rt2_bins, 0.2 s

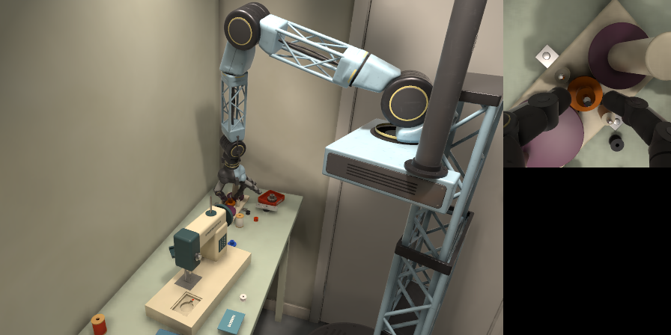R 698 1 60, 19 -18 -96, -46 -88 8, 32, tips 0 -29 176, 30 124 158, 0 27 178, -30 124 157. Camera -188 999 817, 56 -72 -42, -78 -63 3

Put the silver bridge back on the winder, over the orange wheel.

0 128 128 140 128 128 128 186 128 123 128 128 128 128 128 133 128 128 128 128
